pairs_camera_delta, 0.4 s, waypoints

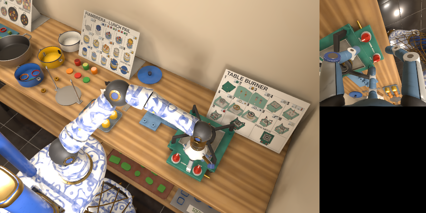R 146 233 1119, -1 57 82, -100 6 -5, 68, tips 0 -42 146, 36 21 146, -36 21 147. Base. Camera 2079, 1 -58 -81

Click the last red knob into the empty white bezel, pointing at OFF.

position x=-8 y=-8 z=-11 grip=+7 thumb thumb_x=+0 thumb_y=-4 thumb_z=+0 index index_x=+4 index_y=+2 index_z=+0 middle middle_x=-3 middle_y=+2 middle_z=+0 | base forward=+0 left=+0 turn_left=+0.0
